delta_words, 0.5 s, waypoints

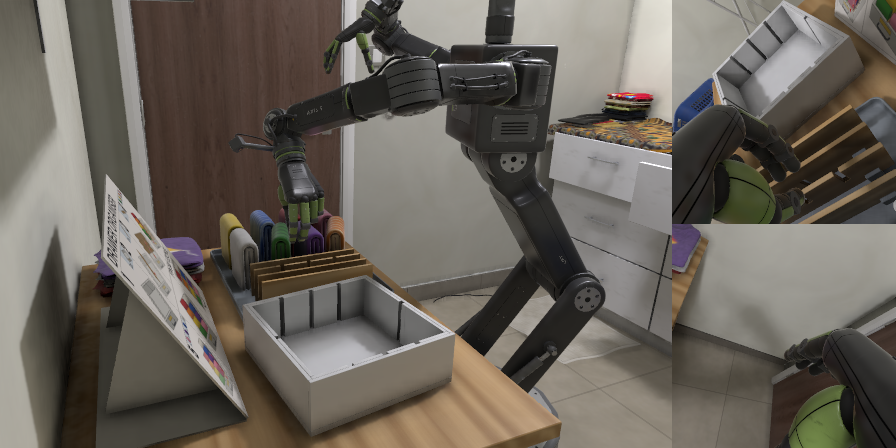R 38 64 1505, 0 100 0, -100 0 -7, 96, tips 15 -12 123, 21 106 124, 4 106 125, -13 107 122, -28 104 102. L -80 353 977, 0 100 0, -38 0 93, 13, tips 15 -33 124, 24 -61 125, 6 -61 126, -10 -40 66, -21 -39 59. Base. Camera 488, 0 32 95, 100 0 0

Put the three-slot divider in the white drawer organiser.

R right 1 up 1 tipaway 0 L down 60 near 4 close 1t500499500i500501500m500500500r500500500l500500501 B500500500
